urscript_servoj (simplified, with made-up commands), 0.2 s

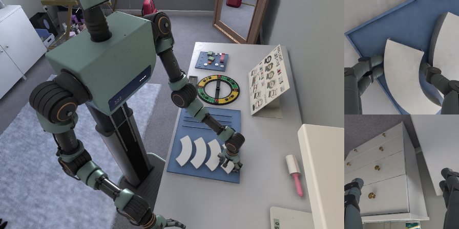R joints -14 10 101 9 -54 -88, 470 -291 137, 55 0 -83, 0 100 0, 126, tips 0 -75 146, 12 74 147, -12 74 147. L joints 21 -5 49 -5 -70 1, 498 191 28, 0 0 -100, -100 5 0, 62, tips 0 40 145, 12 -39 147, -12 -39 147. Torso joints 880. Base. Camera 628 -364 1121, -42 48 -77, 81 58 -8
right: servoj([-0.2364, 0.1825, 1.7676, 0.1521, -0.9424, -1.5281])
right: rq_move(0)
right: set_thumb([0.000, -0.075, 0.146])
right: set_index([0.012, 0.074, 0.147])
right: set_middle([-0.012, 0.074, 0.147])
left: servoj([0.3629, -0.0836, 0.8493, -0.0837, -1.2137, 0.0135])
left: rq_move(130)
left: set_thumb([0.000, 0.040, 0.145])
left: set_index([0.012, -0.039, 0.147])
left: set_middle([-0.012, -0.039, 0.147])
set_torso([0.880])
set_base([0.000, 0.000, 0.0000])

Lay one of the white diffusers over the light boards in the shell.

left: servoj([0.3619, -0.0835, 0.8521, -0.0838, -1.2143, 0.0130])
left: rq_move(133)
left: set_thumb([0.000, 0.038, 0.145])
left: set_index([0.012, -0.037, 0.147])
left: set_middle([-0.012, -0.037, 0.147])
